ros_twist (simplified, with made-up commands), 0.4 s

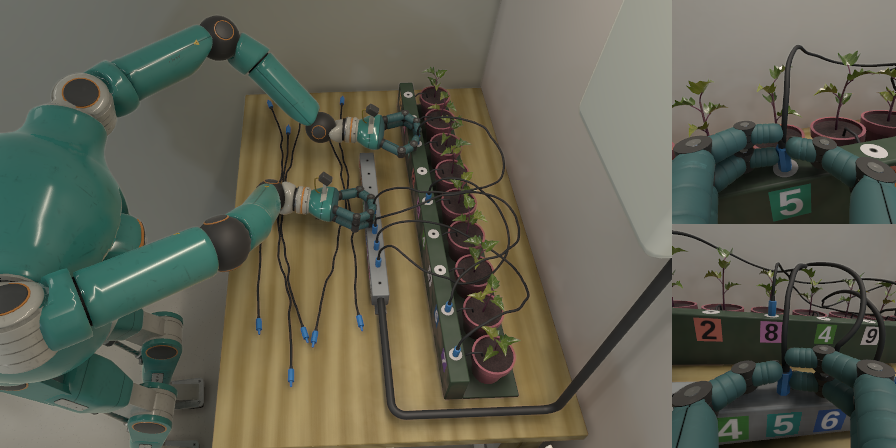R 644 133 64, 98 -19 -5, -18 -97 15, 3, tips 0 -10 129, 12 9 130, -12 11 131. L 765 310 106, 98 -19 -1, -19 -97 -14, 3, tips 0 10 129, 12 -9 130, -12 -11 131. Base. Camera 504 -645 1009, 4 62 -78, 100 -7 -1

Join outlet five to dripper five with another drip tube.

right_twist: {linear: {x: -0.024, y: 0.002, z: 0.006}, angular: {x: 0.00, y: 0.00, z: 0.00}}
right_gripper: {position: 0.020}
right_thumb: {thumb_x: 0.000, thumb_y: -0.052, thumb_z: 0.025}
right_index: {index_x: 0.000, index_y: 0.044, index_z: 0.017}
right_middle: {middle_x: 0.000, middle_y: 0.046, middle_z: 0.017}
left_twist: {linear: {x: -0.025, y: 0.004, z: 0.009}, angular: {x: 0.00, y: 0.00, z: 0.00}}
left_gripper: {position: 0.020}
left_thumb: {thumb_x: 0.000, thumb_y: 0.053, thumb_z: 0.023}
left_index: {index_x: 0.000, index_y: -0.044, index_z: 0.016}
left_middle: {middle_x: 0.000, middle_y: -0.047, middle_z: 0.016}
cmd_vel: {linear: {x: 0.000, y: 0.000}, angular: {z: 0.000}}
